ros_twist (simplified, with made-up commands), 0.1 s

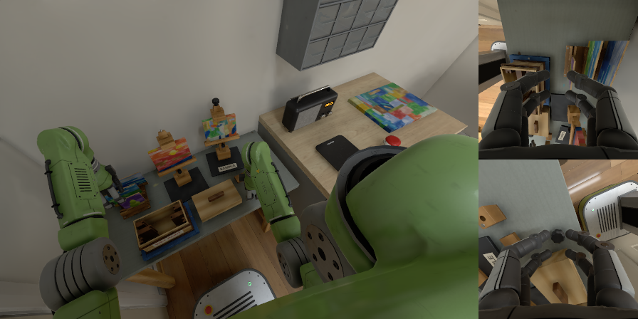R 402 -254 60, 0 0 -100, -93 37 0, 23, tips 19 -20 146, 18 19 147, -18 19 147, -18 -19 147. L 552 201 180, -9 1 -100, 99 4 -9, 26, tips 19 20 146, 18 -21 147, -18 -21 147, -18 21 146. Base. Camera 98 -35 794, 52 -28 -81, -47 -88 0

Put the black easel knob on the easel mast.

right_twist: {linear: {x: 0.007, y: 0.004, z: -0.043}, angular: {x: 0.00, y: 0.00, z: 0.00}}
right_gripper: {position: 0.023}
right_thumb: {thumb_x: 0.000, thumb_y: 0.000, thumb_z: 0.000}
right_index: {index_x: 0.000, index_y: 0.000, index_z: 0.000}
right_middle: {middle_x: 0.000, middle_y: 0.000, middle_z: 0.000}
right_ring: {ring_x: 0.000, ring_y: 0.000, ring_z: 0.000}
left_twist: {linear: {x: 0.000, y: 0.000, z: 0.000}, angular: {x: 0.00, y: 0.00, z: 0.00}}
left_gripper: {position: 0.026}
left_thumb: {thumb_x: 0.000, thumb_y: 0.000, thumb_z: 0.000}
left_index: {index_x: 0.000, index_y: 0.000, index_z: 0.000}
left_middle: {middle_x: 0.000, middle_y: 0.000, middle_z: 0.000}
left_ring: {ring_x: 0.000, ring_y: 0.000, ring_z: 0.000}
cmd_vel: {linear: {x: 0.000, y: 0.000}, angular: {z: 0.00}}
